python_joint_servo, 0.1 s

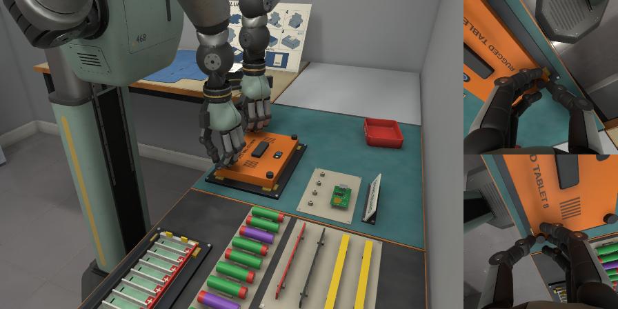R joints 121 19 -127 136 -53 2 -149, 356 -101 53, 3 0 -100, 98 -21 3, 18, tips 0 -18 145, 23 7 145, 0 18 147, -23 8 145. L joints 105 27 -109 134 -72 1 153, 357 97 53, 1 -1 -100, -74 67 -2, 18, tips 0 18 145, 23 -6 145, 0 -18 147, -23 -4 145. Torso joints 661. Base. Camera 669 -722 467, -36 79 -50, 91 41 -1
right.servo_j([2.114, 0.336, -2.208, 2.370, -0.924, 0.040, -2.606])
right.gripper.move(0.018)
right.move_thumb(0.000, -0.018, 0.145)
right.move_index(0.023, 0.007, 0.145)
right.move_middle(0.000, 0.018, 0.147)
right.move_ring(-0.023, 0.008, 0.145)
left.servo_j([1.834, 0.475, -1.904, 2.336, -1.248, 0.010, 2.662])
left.gripper.move(0.018)
left.move_thumb(0.000, 0.018, 0.145)
left.move_index(0.023, -0.006, 0.145)
left.move_middle(0.000, -0.018, 0.147)
left.move_ring(-0.023, -0.004, 0.145)
torso.move(0.661)
base.move(0.000, 0.000, 0.000)

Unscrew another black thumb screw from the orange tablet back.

right.servo_j([2.113, 0.336, -2.208, 2.370, -0.925, 0.040, -2.605])
right.gripper.move(0.029)
right.move_thumb(0.000, -0.024, 0.145)
right.move_index(0.023, 0.019, 0.146)
right.move_middle(0.000, 0.022, 0.147)
right.move_ring(-0.023, 0.020, 0.147)
left.gripper.move(0.030)
left.move_thumb(0.000, 0.025, 0.145)
left.move_index(0.023, -0.019, 0.147)
left.move_middle(0.000, -0.024, 0.147)
left.move_ring(-0.023, -0.020, 0.147)
